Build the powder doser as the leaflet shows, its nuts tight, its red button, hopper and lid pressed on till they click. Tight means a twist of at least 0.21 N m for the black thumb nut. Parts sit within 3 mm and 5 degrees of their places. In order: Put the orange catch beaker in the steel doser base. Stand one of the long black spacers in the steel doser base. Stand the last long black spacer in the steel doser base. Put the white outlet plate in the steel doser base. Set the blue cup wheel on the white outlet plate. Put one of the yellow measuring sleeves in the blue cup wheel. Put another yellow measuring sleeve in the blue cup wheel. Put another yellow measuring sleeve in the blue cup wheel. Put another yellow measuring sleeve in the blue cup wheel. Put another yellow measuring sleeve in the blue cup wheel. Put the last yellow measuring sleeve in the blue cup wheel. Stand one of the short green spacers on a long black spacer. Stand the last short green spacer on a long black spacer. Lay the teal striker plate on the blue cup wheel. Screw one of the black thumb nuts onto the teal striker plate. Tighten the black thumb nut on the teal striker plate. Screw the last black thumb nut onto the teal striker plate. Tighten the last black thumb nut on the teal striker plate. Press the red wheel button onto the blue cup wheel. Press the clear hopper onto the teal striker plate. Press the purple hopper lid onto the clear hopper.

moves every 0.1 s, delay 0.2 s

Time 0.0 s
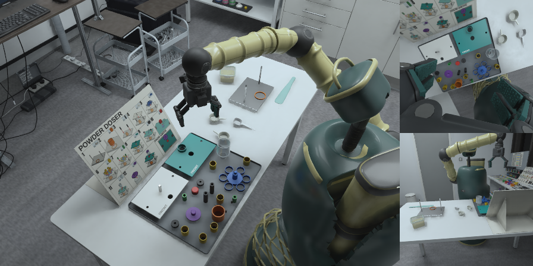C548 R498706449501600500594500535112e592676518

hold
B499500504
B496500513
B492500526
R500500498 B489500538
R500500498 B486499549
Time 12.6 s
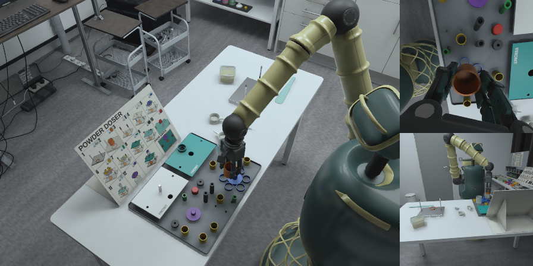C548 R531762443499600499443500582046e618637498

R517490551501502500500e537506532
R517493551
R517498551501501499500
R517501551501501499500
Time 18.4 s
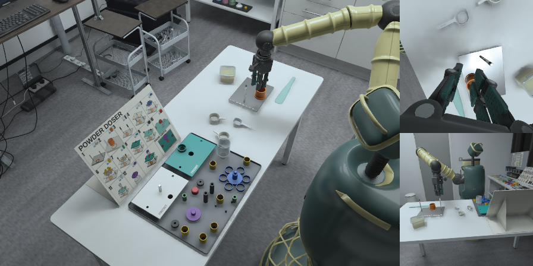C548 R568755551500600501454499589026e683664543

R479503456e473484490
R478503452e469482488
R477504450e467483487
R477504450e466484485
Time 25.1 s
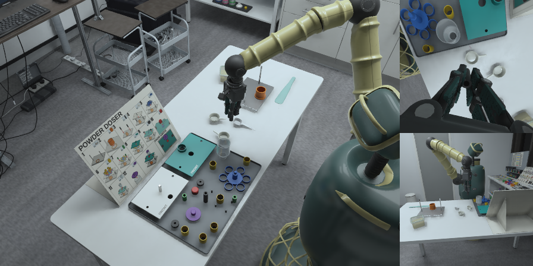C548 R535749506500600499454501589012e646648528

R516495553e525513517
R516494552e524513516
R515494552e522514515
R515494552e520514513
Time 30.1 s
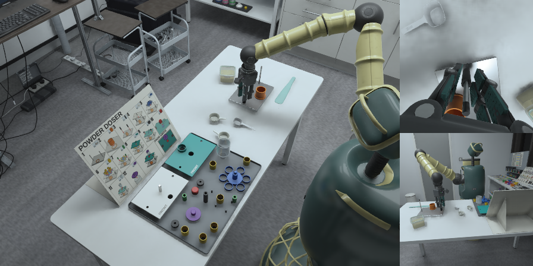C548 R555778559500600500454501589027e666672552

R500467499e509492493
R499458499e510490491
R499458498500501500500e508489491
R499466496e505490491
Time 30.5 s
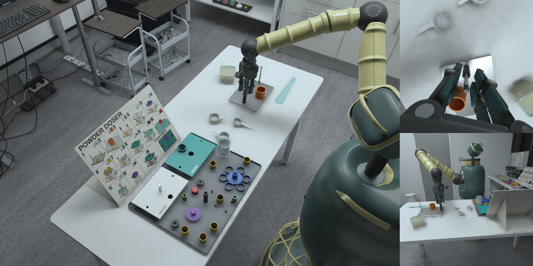C548 R555764559500600500454500589027e670669549

R495478487e499490492
R492488477e492489491
R488497467e486488491
R485503459500501500500e481488490
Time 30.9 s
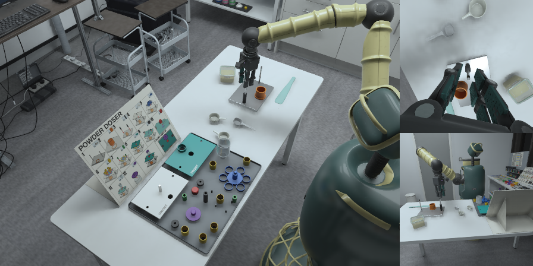C548 R553754553500600500455500589027e670664545

R483506454e477486488
R482505452500501500500e475485486
R482504450e474485485
R483504449499501500500e473486485
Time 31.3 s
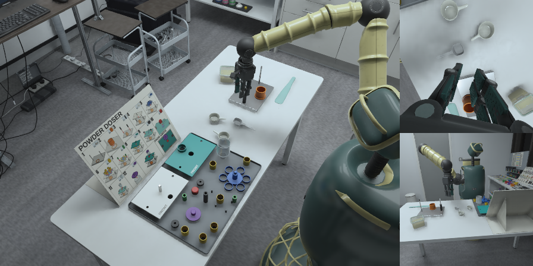C548 R546755534500600500456500590027e660658539

R482504450e472487484
R482505450e471487482
R482505450500501501500e470488480
R482504450e470489479
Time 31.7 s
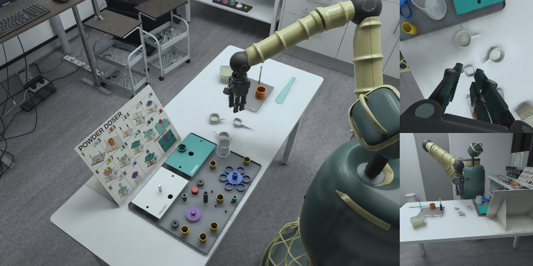C548 R538758511501600500457500590027e646651531

R482504450499501500500e469490479
R482504450e468490477
R482504450499501500500e468491476
R482505450499501501500e468493475
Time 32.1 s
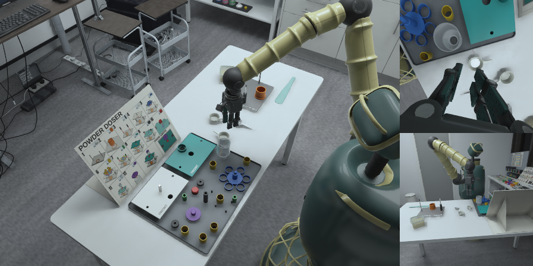C548 R530759489501600501458500591027e632646521

R482505451e469494474
R482505451499501501500e468495472
R482506450e468496471
R481507450499501500500e468498470
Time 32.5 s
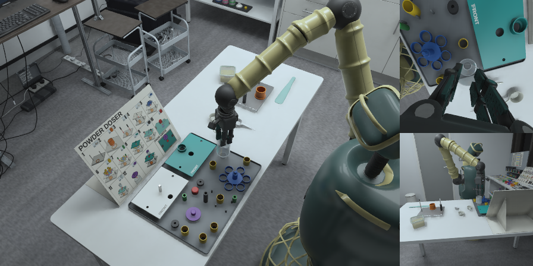C548 R522762468500600500459500591027e618642508

R482508451e468500469
R482509451e469501469
R482510451500501501500e469503468
R482511451
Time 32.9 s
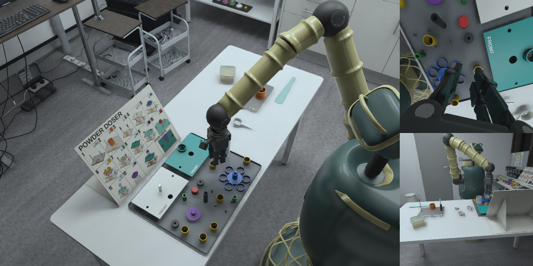C548 R514765446501600500460500592027e603642494

R483511453
R484510456
R487508466499501501500
R491505477
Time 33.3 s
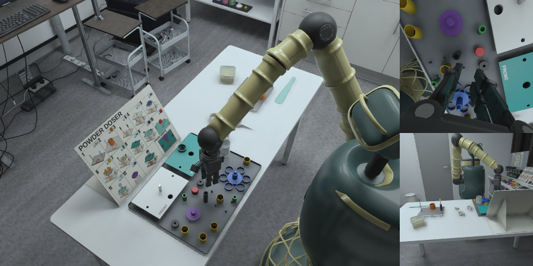C548 R507770425501600501461500592027e590644478

R495502489
hold
hold
hold
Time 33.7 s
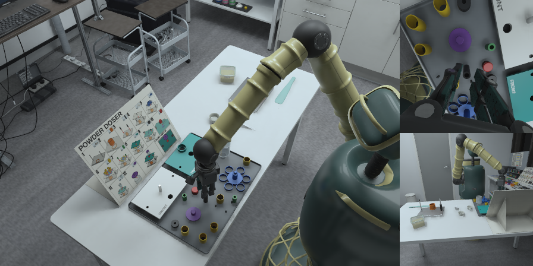C548 R504772419500600500462500592027e587645473

hold
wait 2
R501500501
hold
R500499500
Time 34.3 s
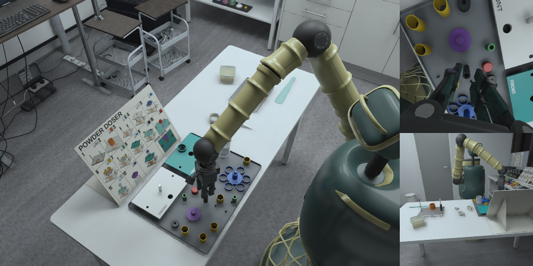C548 R504772419500600500462500592027e587645474

hold
R500501500
R500506500
R500511500
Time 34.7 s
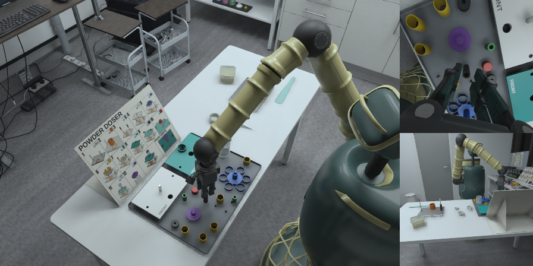C548 R505772419500600500462500592027e587645474

R500516500e491507501
R500518500
R500515500
R500510499
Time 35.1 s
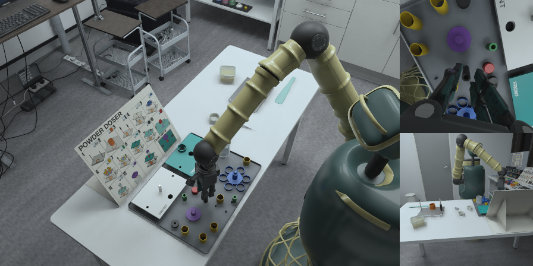C548 R505777419500600500462500592027e584647474

R500505499
hold
hold
R500499500500500500481
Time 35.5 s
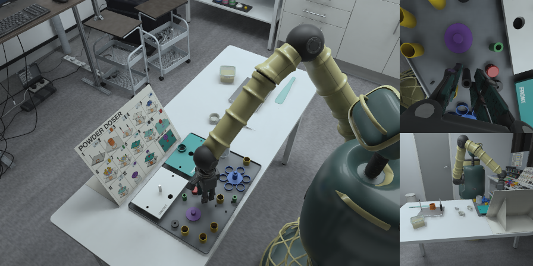C548 R504781419500600500462500592027e582648473

hold
R500500500
hold
R500495500
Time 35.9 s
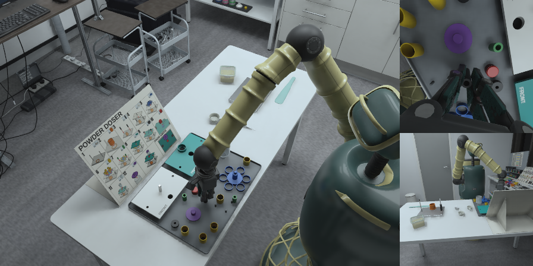C548 R504781419500600500462500592013e582648473

R500487500
R501478503
R503473507
R507474515
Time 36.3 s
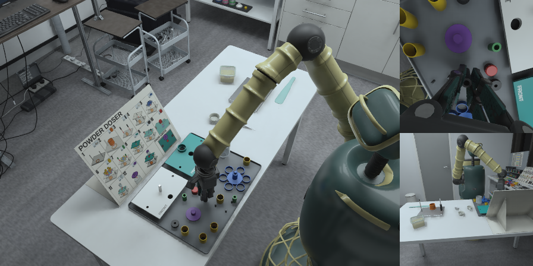C548 R504777419500600500462500592013e585646474

R511479526
R514483535e524494530
R516483541
R517482545
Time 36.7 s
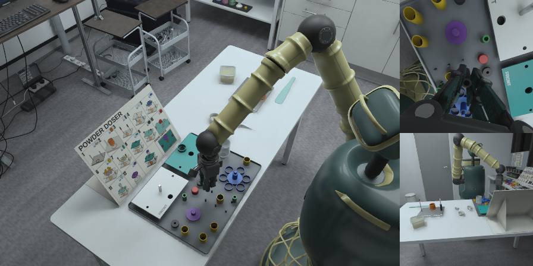C548 R508767428500600500462500592013e595642484

R519482546
R519483547
R519486548e533500532
R518488548e533503532
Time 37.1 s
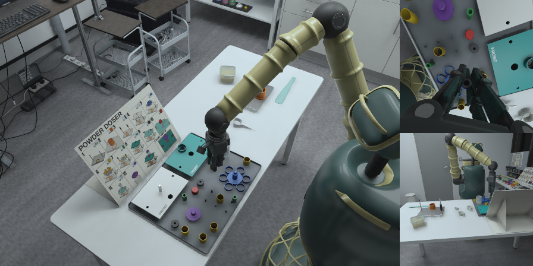C548 R516759448499600499462500592013e611640498

R519490548e533503529
R519493548e533504527
R519495549e532506526
R519498550e532508526
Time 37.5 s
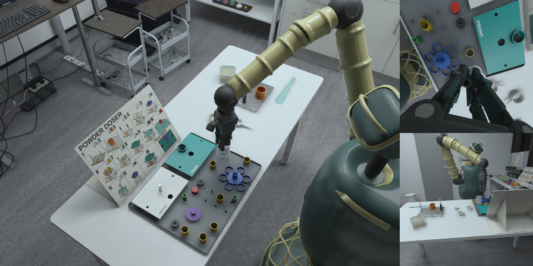C548 R525754469500600499462501592013e626642512

R519499549e531509525
R519499549e530510524
R519500549e530511522
R519500549e530512521
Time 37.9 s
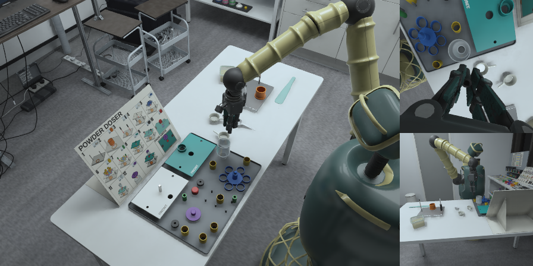C548 R533753491500600499462501592013e641646524

R519498550e530512519
R519497550e530513518
R519496549e530514517
R519493549e529513515
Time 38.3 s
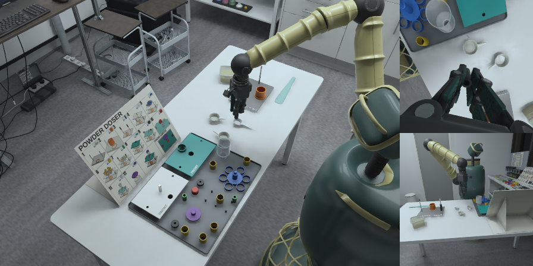C548 R542753513500600499462501592013e655652534

R519491549e528513513
R519490548e526513512
R518489548e525513510
R518489549e523513510
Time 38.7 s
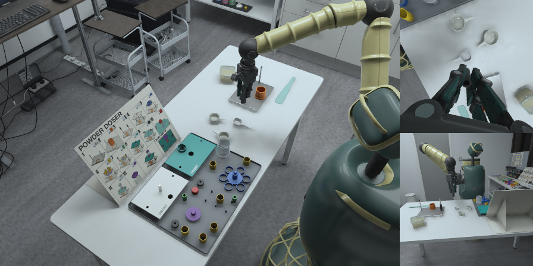C548 R551750535500600499462501592013e668659541

R519491549e521514509
R519492549e519514509
R519494549e517514509
R518496549e514513508
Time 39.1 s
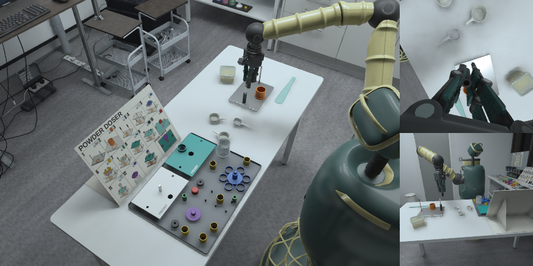C548 R560746556500600499462501592013e679666545

R519497550e512514508
R519497549e511513507
R518497547e508512507
R515498540e506510506
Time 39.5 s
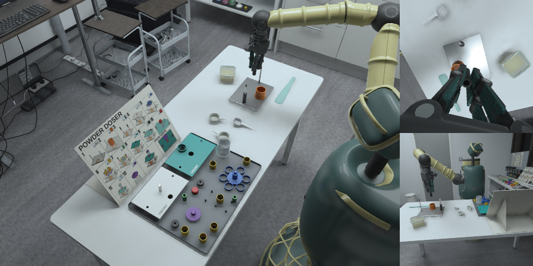C548 R568744578500600499462501592013e685673549

R511498529
R506498517
hold
hold
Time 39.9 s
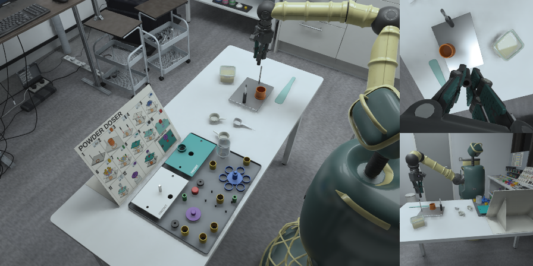C548 R575744594500600499462501592013e687676551

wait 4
R499499499
hold
hold
hold
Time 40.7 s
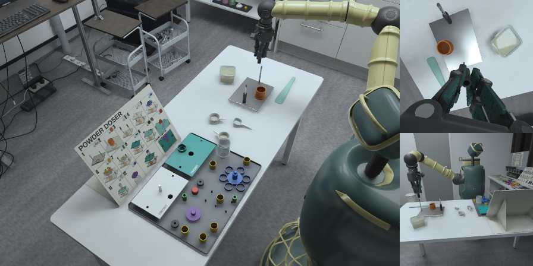C548 R574744594500600500462500592013e687676551

R505504499
R510509499
R510510499
R506509500
R502508499
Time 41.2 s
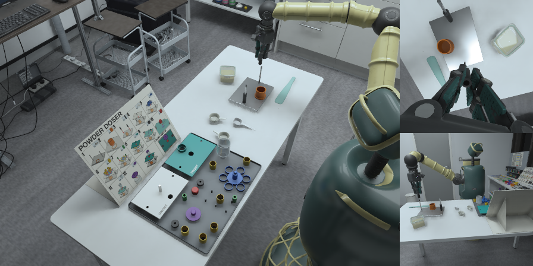C548 R577746594500600500462500592013e690678552

R501507499
R500507500
R500508500
R499508499e501505503
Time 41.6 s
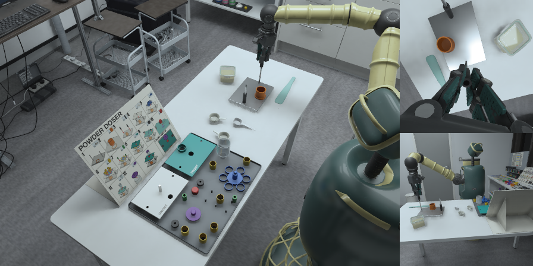C548 R578750594500600500462500592013e690679552

R499507499e501505503
hold
hold
R500499499
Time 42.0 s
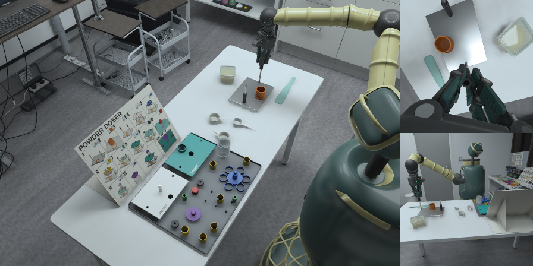C548 R578754594500600499462501592013e690680553

hold
R500501499
R500508499
R500518500
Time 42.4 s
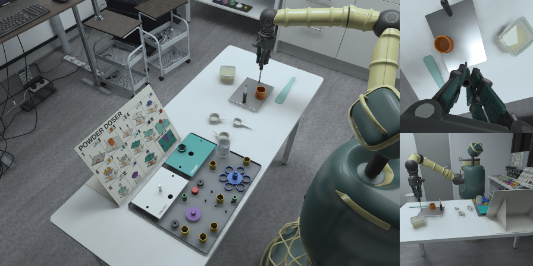C548 R578754594500600500462501592013e691680553

R499529500
R499538500e498513509
R499539500e499516510
R499535500e499513508
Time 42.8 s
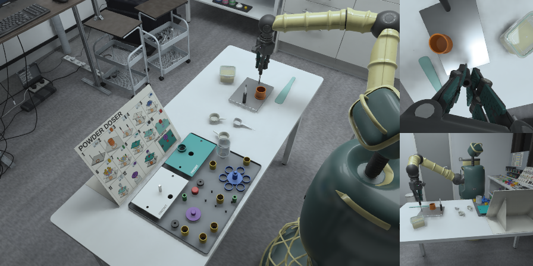C548 R578766594501600500462501592013e689684556

R499525499e499509505
R499514499
R499505499
hold
